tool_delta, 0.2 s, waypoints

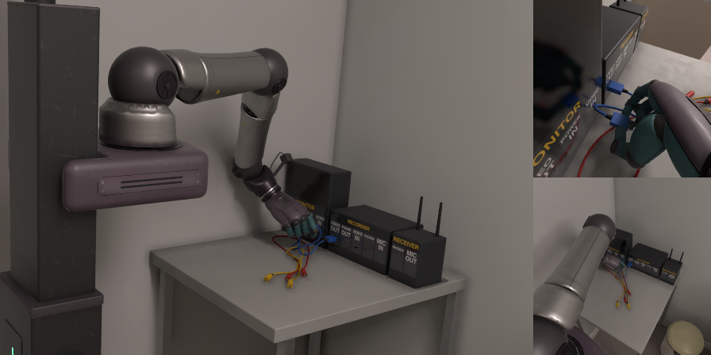R 134 526 1674, 37 88 29, 64 -2 -77, 7, tips 17 32 106, 18 63 108, 6 46 61, -10 43 55, -23 42 50. Base. Camera 556, 2 22 98, 100 -7 0

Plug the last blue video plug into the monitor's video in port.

R506501503500496502493t502510495i502489494m500499501r500500501l501499501 B500500500
